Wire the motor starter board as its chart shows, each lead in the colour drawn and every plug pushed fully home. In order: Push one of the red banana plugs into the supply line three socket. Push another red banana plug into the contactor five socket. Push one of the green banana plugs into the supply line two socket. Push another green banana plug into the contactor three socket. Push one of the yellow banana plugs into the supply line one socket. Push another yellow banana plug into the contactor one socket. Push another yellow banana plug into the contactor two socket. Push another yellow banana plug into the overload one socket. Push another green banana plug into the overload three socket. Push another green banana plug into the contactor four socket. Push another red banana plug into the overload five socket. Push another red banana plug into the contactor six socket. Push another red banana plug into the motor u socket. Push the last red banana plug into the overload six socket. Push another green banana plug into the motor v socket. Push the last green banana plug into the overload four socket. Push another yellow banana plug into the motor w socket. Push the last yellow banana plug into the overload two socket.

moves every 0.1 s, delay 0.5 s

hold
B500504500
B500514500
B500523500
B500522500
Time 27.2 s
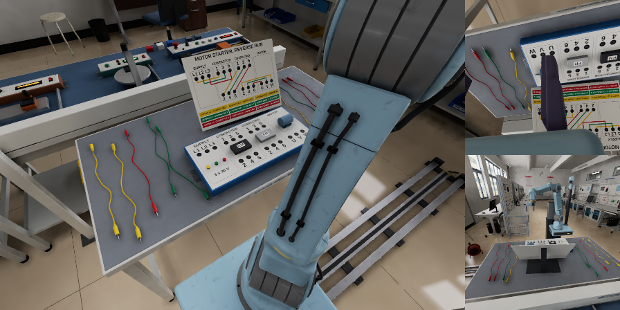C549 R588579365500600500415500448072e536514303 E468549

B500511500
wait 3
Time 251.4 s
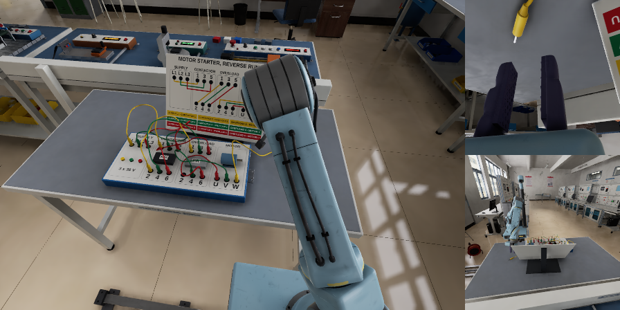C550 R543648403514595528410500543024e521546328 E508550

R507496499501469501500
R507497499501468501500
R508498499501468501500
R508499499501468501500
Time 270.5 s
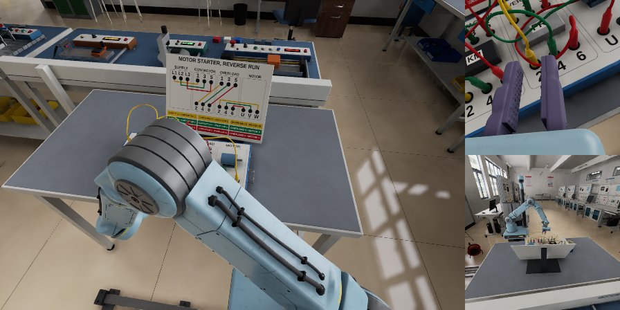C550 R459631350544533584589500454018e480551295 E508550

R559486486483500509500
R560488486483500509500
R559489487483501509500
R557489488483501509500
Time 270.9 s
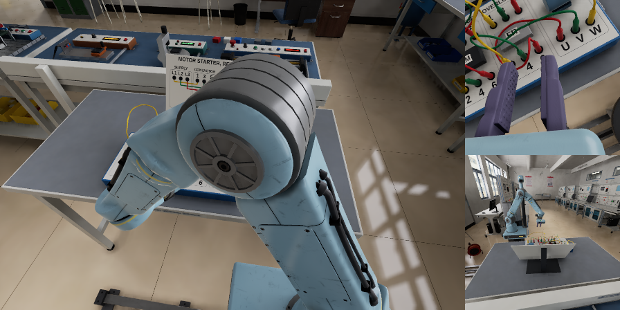C550 R475614341539556574589500454023e505528289 E508550

R555488488484501509500
R551488488485500508500
R551489489485500507500
R552490489485500507500
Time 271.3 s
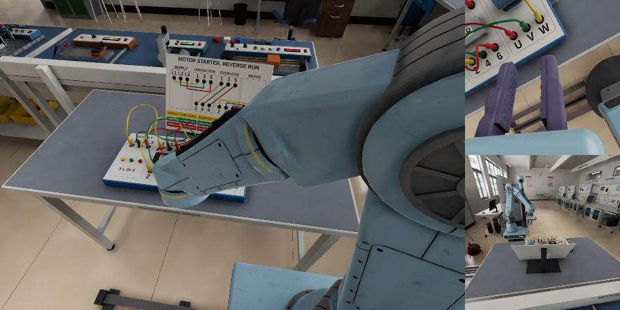C550 R497609336531574559589500454023e533515276 E508550

R553493488486500507500
R557495487487500507500
R554501488491500504500
R548507490494500502500
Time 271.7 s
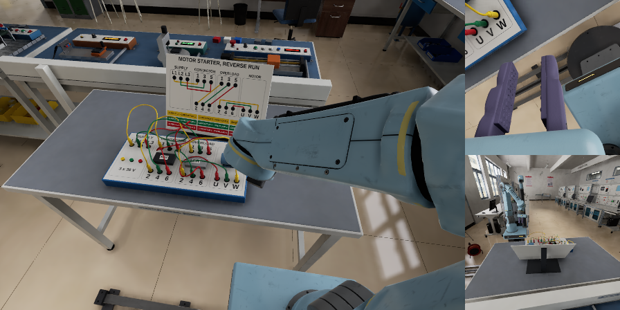C550 R524603330520591537588500453023e550511256 E508550

R536512492
R523514495498500500500
R511510497
R504504499
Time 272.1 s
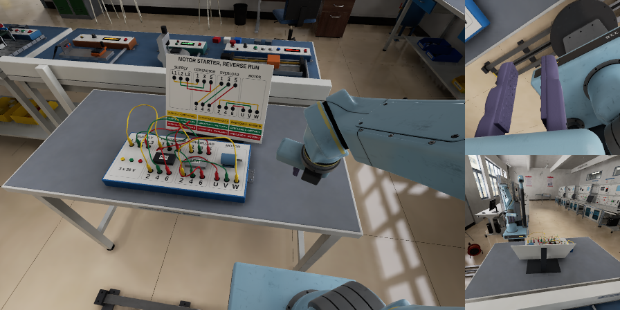C550 R547600324509598519588501453023e557512244 E508550

hold
hold
hold
hold
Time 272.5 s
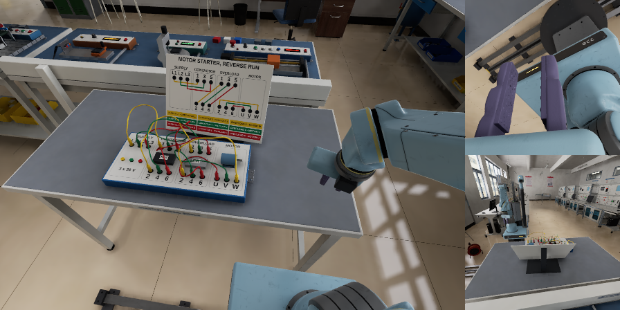C550 R561605321508599515588500453023e559513243 E508550

hold
hold
hold
hold
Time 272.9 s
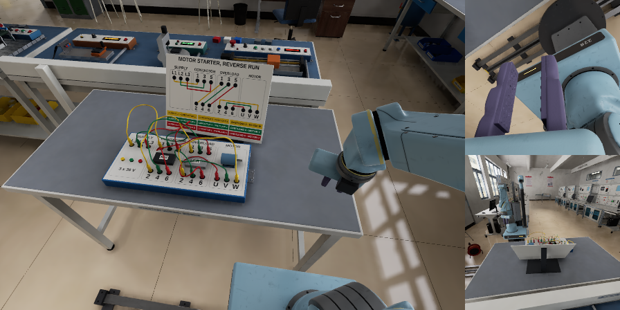C550 R562605321508599515588500453023e559513244 E508550

hold
hold
hold
hold
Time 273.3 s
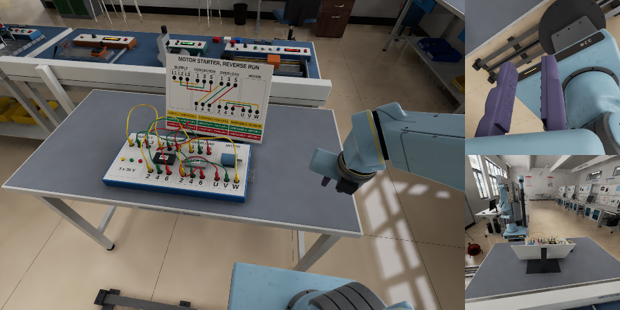C550 R562605321508599515588500453023e559513244 E508550

done
